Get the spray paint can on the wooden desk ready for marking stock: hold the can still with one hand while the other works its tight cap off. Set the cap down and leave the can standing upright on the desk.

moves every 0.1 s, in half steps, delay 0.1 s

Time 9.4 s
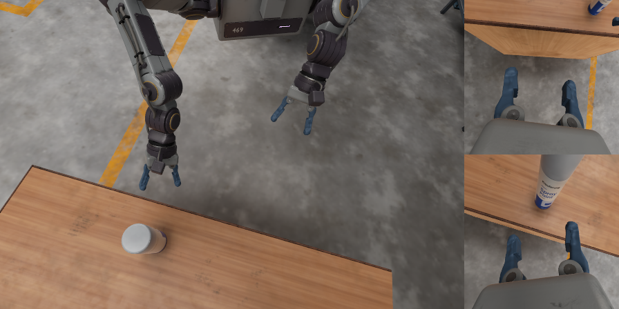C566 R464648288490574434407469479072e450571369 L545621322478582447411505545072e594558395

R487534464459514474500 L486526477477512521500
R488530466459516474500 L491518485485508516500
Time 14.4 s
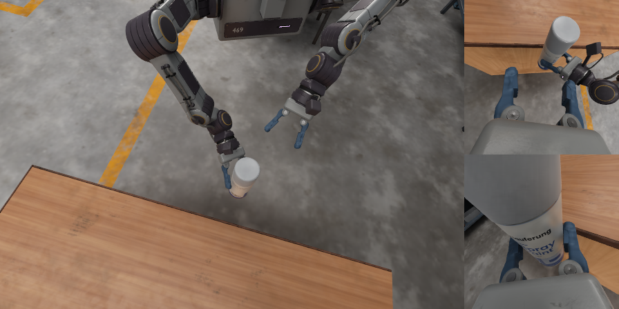C566 R523658298540535415410500457065e464588356 L542626317462569438415500552072e602564391

R574500547501480498500
R552498533501484498500
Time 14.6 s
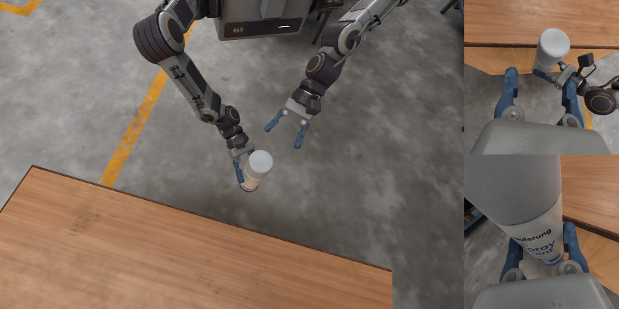C566 R531658303546535418413500450065e468588355 L542626317462569438415500552072e602565391

R529498518
R514498509
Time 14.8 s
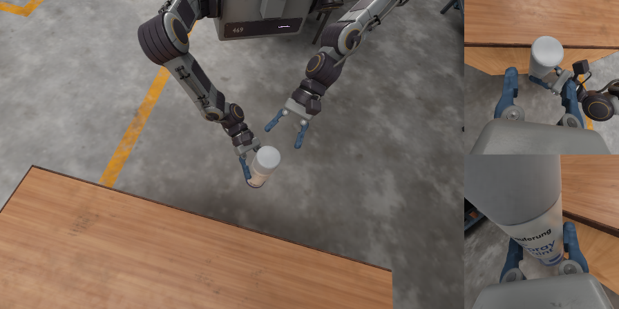C566 R535658306550535421415500447065e471588355 L542626317462569438415500552072e602565391

hold
R501498498498500499500
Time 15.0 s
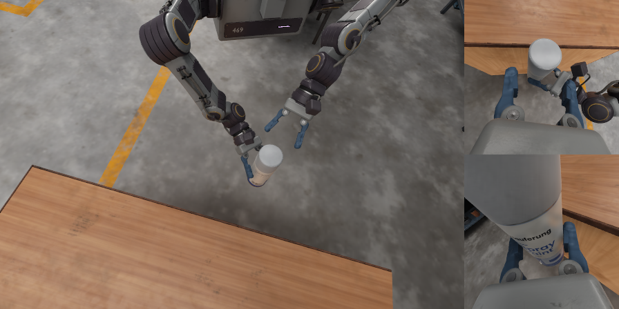C566 R536658306551535421416500446065e471588354 L542626317462569438415500552072e602564391

hold
hold
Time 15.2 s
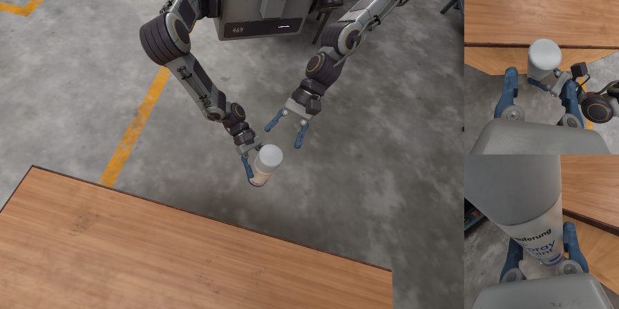C566 R536658306551535421416500446065e471588354 L542626317462569438415500552072e602565391

R500498500
L499500497
L495504492498500499500
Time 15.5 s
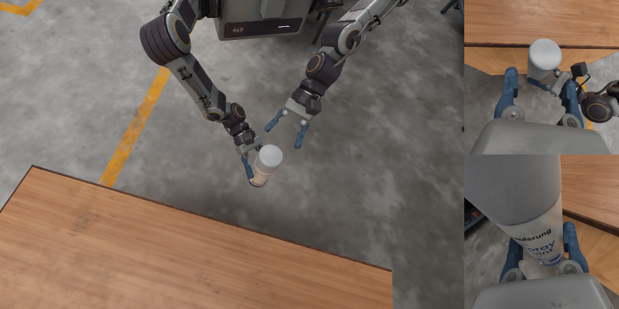C566 R536658306551534421416500446065e472588354 L542626317462569438415500552072e602565391

L491512485
L482526472
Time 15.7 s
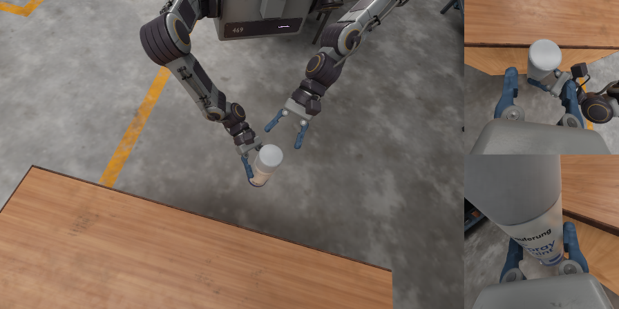C566 R536658306551534421416500446065e472588354 L542627317462569438415500552072e601565391

L477536462
L475540461
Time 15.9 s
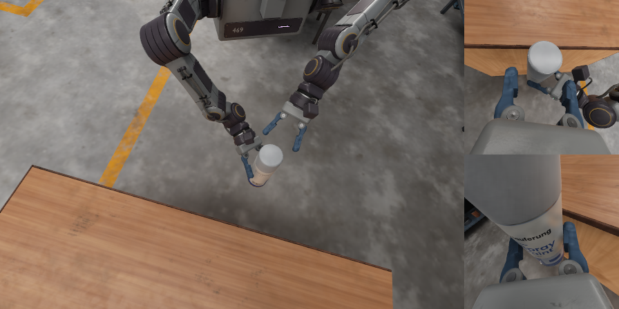C566 R536658306551534421416500446065e472588354 L541628315462568438415500552072e600566389

L479536466
L484528473
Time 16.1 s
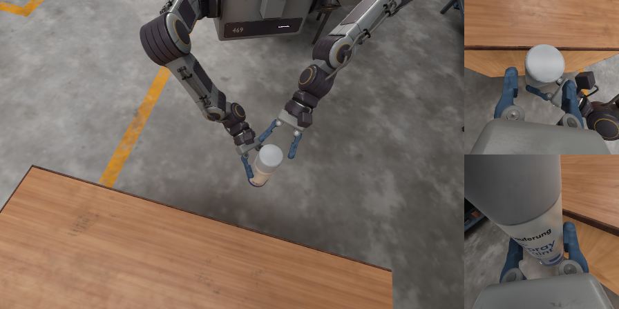C566 R536658306551534421416500446065e472588354 L538632311462569438415500552072e596570386

L487522480
hold
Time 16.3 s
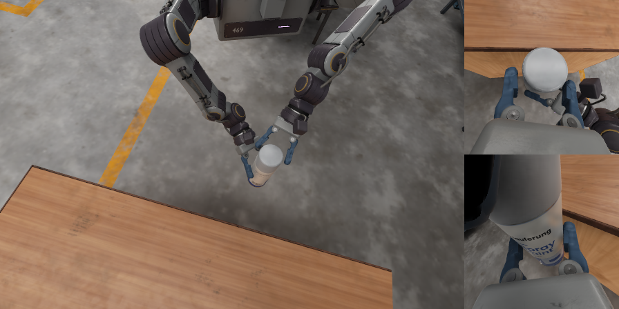C566 R536658306551534421416500446065e472588354 L537635309462569438415500552072e594572385

hold
hold
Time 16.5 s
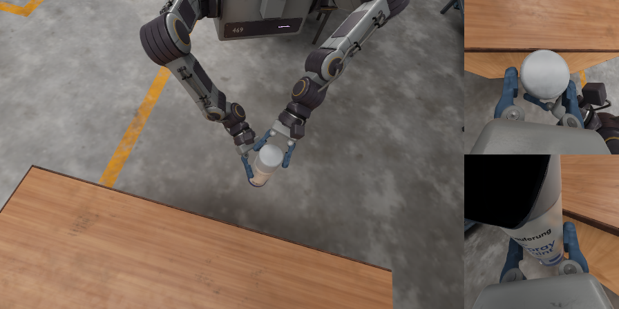C566 R536658306551534421416500446065e472588354 L536636307462569438415500552072e593574384

L501500498499500502460
L501500498499500502460
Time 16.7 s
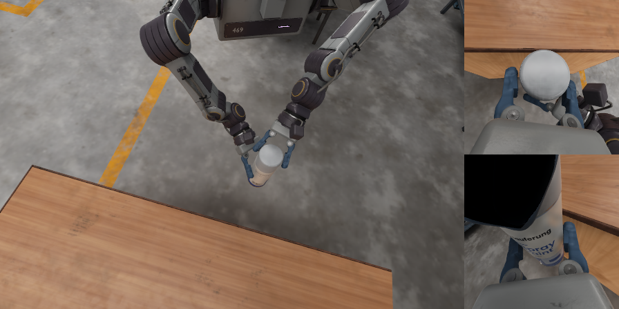C566 R536658306551534421416500446065e472588354 L536636307462568438415500552072e593574384

L501500498500500500460
L500500500
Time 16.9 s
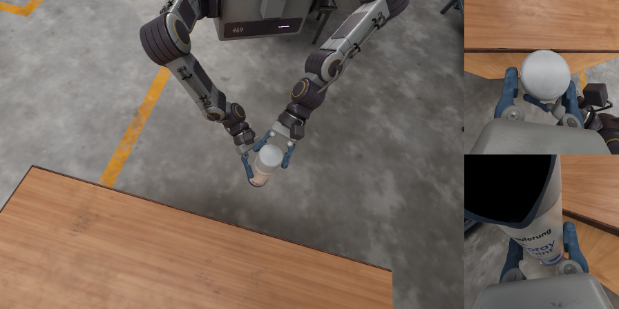C566 R536658306551534421416500446065e472588354 L536636307462568437415500552068e593574384

L500500500500500500460
L500500500500500500490
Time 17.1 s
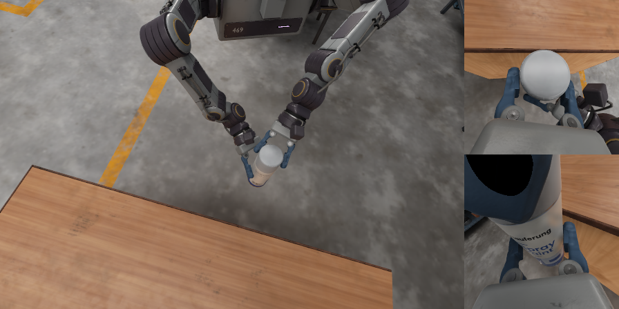C566 R536658306551534421416500446065e472588354 L536636307462568438415500552065e593574384

L500500500500500500490
L500500500500500500490
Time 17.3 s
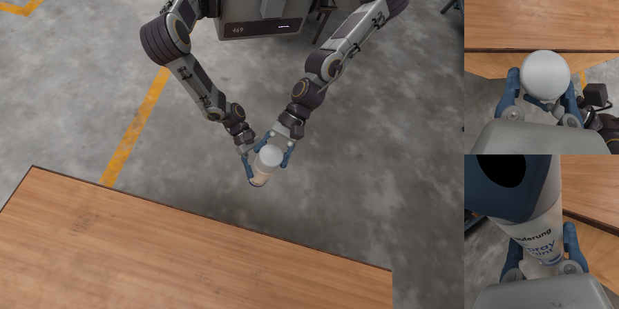C566 R536658306551534421416500446065e472588354 L536636307462568437415500552065e593574384

hold
L500496500
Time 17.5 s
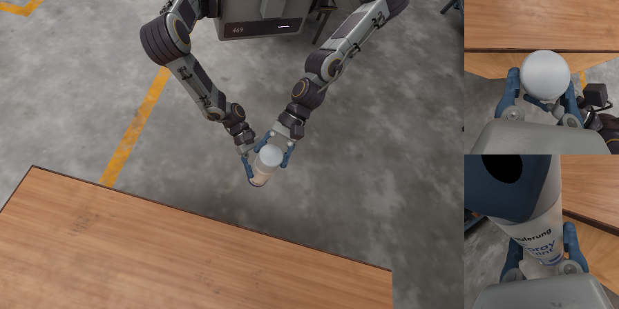C566 R536658306551534421416500446065e472588354 L536636307462568437415500552064e593574384

R500500500 L501492498
L499488497
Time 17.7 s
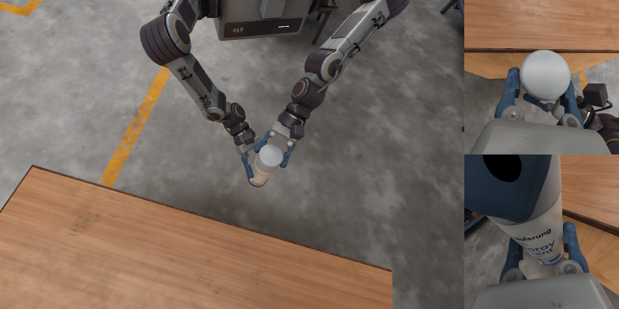C566 R536658306551534421416500446065e472588354 L536636307462568437415500552064e593574384

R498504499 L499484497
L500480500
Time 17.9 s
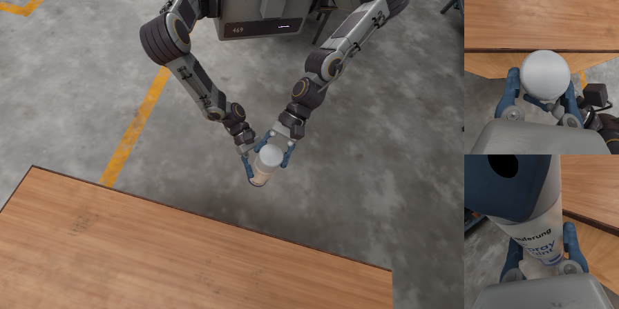C566 R536657306551534421416501446065e472588354 L536636307462568438415500552064e593574384

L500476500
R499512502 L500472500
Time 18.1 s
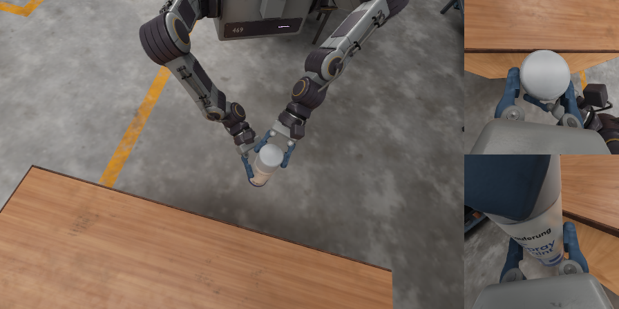C566 R536658306551534421416501446065e471588354 L535634307462568437415500552064e592573384

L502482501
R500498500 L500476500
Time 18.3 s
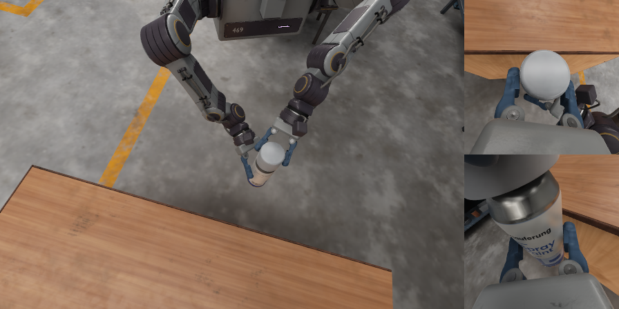C566 R536659306551534421416500446065e472589354 L536632307462568437415500552066e593572385

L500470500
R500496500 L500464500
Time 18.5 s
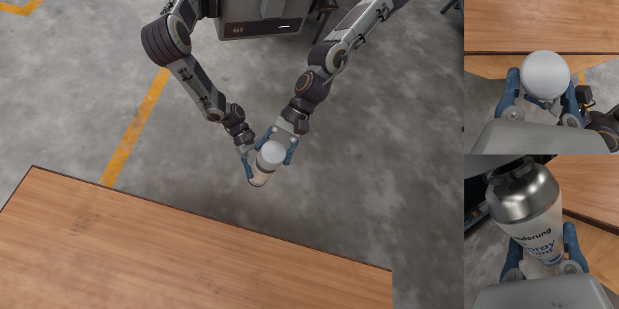C566 R536659306551534421416500446065e472589354 L536630307462568437415500552066e593571385

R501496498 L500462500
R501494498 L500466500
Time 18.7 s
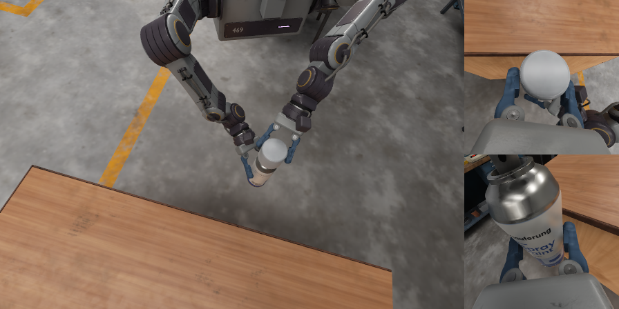C566 R536658306551534421416500446065e472588354 L536627307462568437415500552066e593570386

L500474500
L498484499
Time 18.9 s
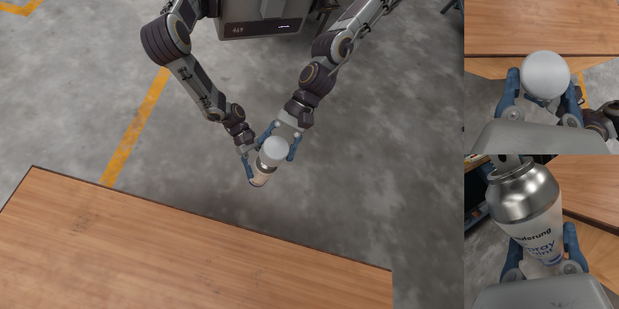C566 R536658306551534421416500446065e472588354 L536624307462568437415500552066e593568387

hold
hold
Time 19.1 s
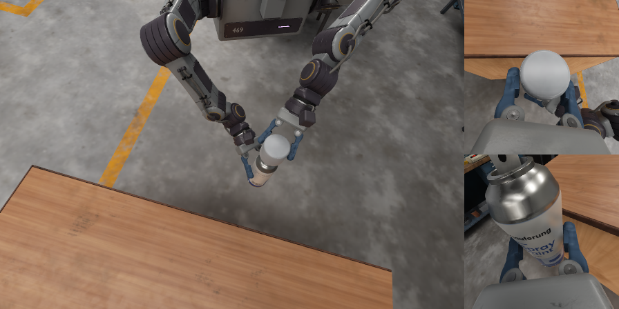C566 R536658306551534421416500446065e472588354 L536622307462568437415500552066e593567387

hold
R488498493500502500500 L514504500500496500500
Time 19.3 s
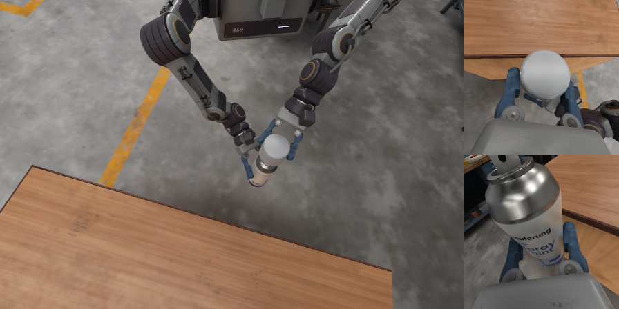C566 R536658306551534421416500446065e472588354 L536622307462568437415500552065e592567387

R475498484500506500500 L533510500500492500500e523502501
R451498469500512500500 L563518502500482500500e540502504
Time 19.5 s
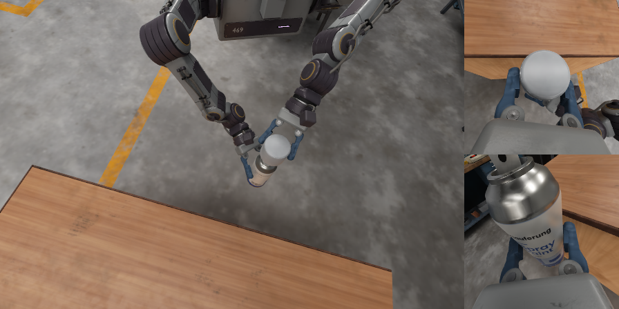C566 R535658306550534421415500447065e471588354 L537623307463568437414500551064e593567388

R431498456500518500500 L589526502500476500500
R412498444500524500500 L612534502500468500500
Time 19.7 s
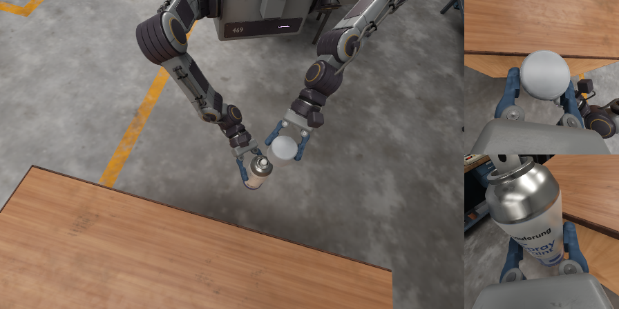C566 R531658303547534419413500450065e470588355 L543624307466568435411500546064e596567388

R400496437500526500500 L625538504500464500500
R393498433499528502500 L634540505500462500500
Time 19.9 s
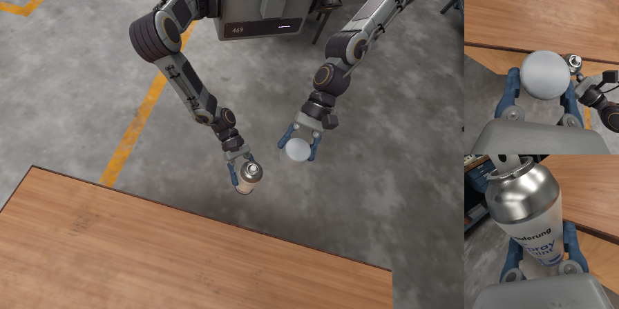C566 R523658298541535416410501456065e466588355 L553627308472568432407500537064e601567389

R392496432497528501500e456510510 L636540506501462498500
R392498432497530501500 L637542504501462498500
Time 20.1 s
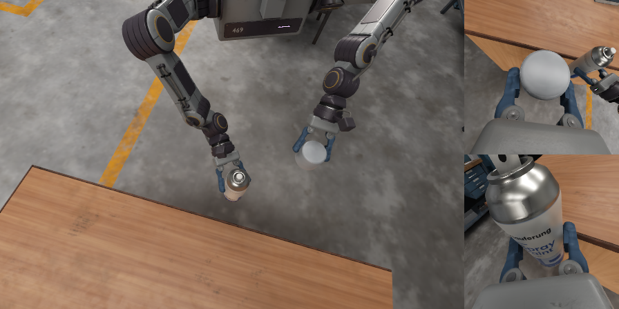C566 R513658292534535413407500464065e463588356 L565631308480568429404500527064e606568390

R391498433500530500500 L637542504501462498500
R391498433500530500500 L637542504500462500500
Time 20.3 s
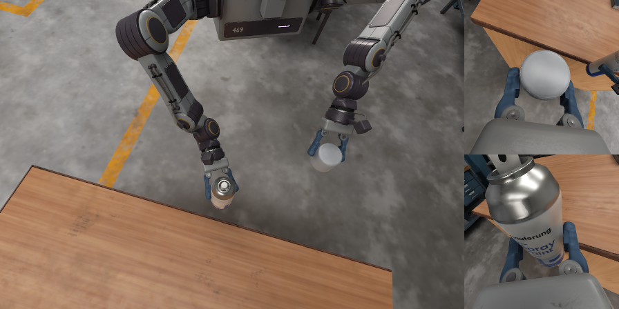C566 R504658286526534410404500472065e459589357 L577634308489568428401500515064e611568392

R391498433500528500500 L636540506500462500500e550522515
R391498433500528500500 L636540506500460500500e548526514
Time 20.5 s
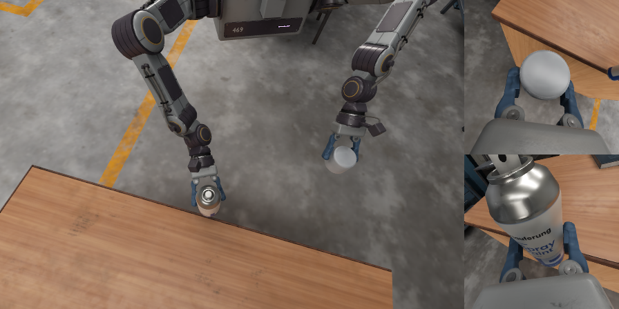C566 R494658280518534408402500481065e456590358 L589638309497568427400500504064e616570393

R391498433500528500500 L636540506500460500500
R391496433500530500500 L636540506500460500500
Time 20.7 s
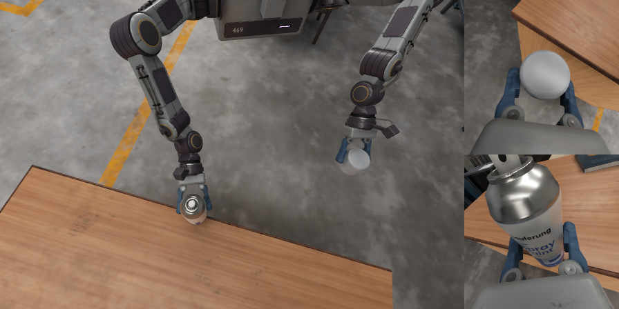C566 R485658274511535407401500489065e454591358 L601642309506568427400500492064e620572394

R392496432499530502500 L636540506500462500500
R397502435499528502500 L638540507500462500500
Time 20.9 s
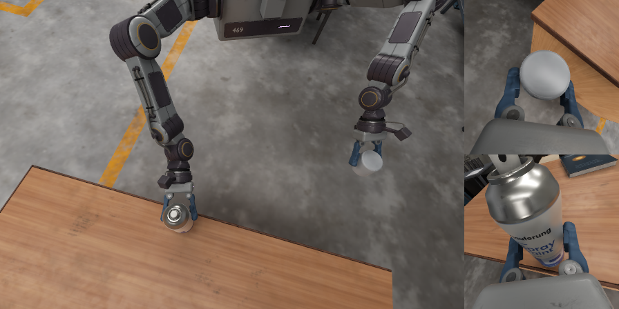C566 R475658268502535406400500498065e454593358 L613645310514568428402500480064e624574395

R405510440500526500500 L635540507501462498500
R430524453500520500500 L626538506501464498500
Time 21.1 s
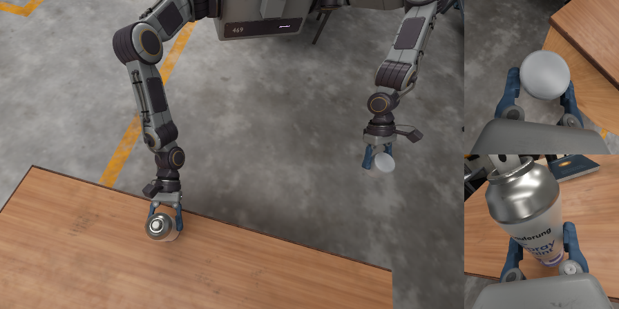C566 R466658262494535406400500506065e454596357 L625649310522568430405499469064e627577396

R455534467 L613534505500468500500
R478536482 L588526506498474499500
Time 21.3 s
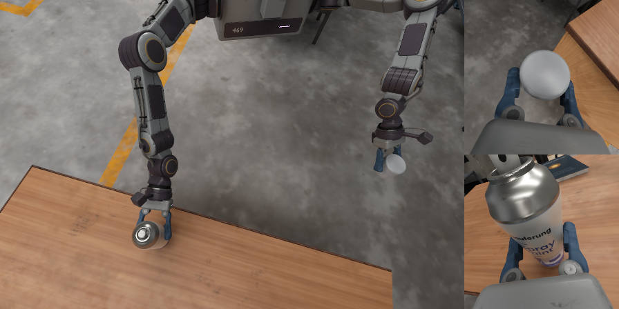C566 R459660258489535407401500512065e456601356 L636652311530568434409500459064e628580396

R494532491500502500500 L562518503498482499500
R498520496 L532510501
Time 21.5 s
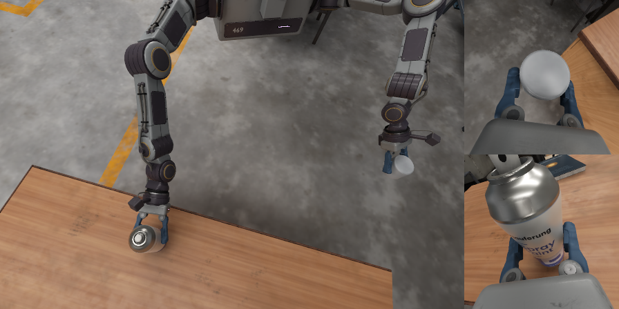C566 R458664257488535407401500513065e458605355 L644655311535568436412500452064e630582396

L513504499
hold
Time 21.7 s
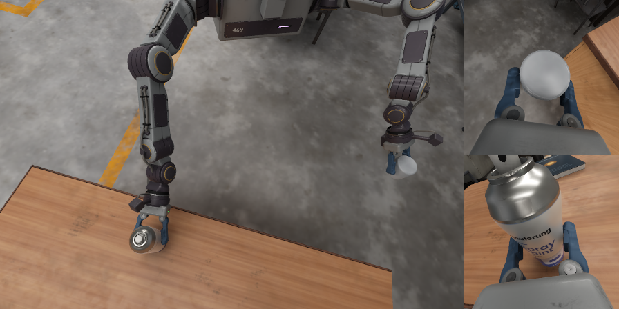C566 R458665256487534407401500513065e459607355 L647656312537568436414500450064e630583395

R503502499500500500500
hold
hold
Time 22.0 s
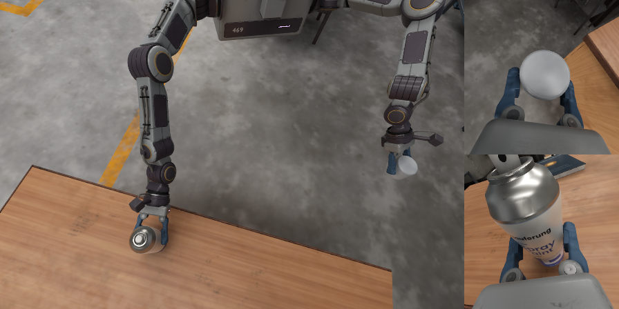C566 R458665256487534407401500514065e459608355 L647656311537568436414500450064e630584395

hold
hold
L501498498
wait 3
R500498500500500500500
hold
hold
